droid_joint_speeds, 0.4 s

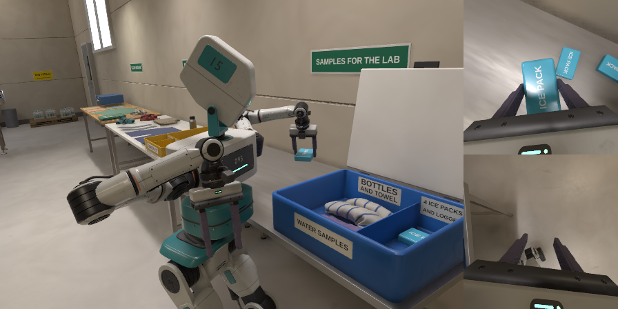R joints 138 76 -106 137 -71 103 93, 309 -313 212, 18 -11 -98, -54 -84 0, 69. L joints 78 136 -67 120 -96 98 88, 112 642 181, -8 34 -94, 97 23 0, 85. Torso joints 300. Base. Camera 799 -906 687, -58 77 -28, 81 58 -7

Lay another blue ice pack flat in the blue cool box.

[0.00, 0.00, 0.00, 0.00, 0.00, 0.00, 0.00, 0.46, -0.03, -0.17, 0.39, 0.38, 0.27, 0.12, -0.12, 0.40, -0.001, 0.000, 0.000, 0.000]
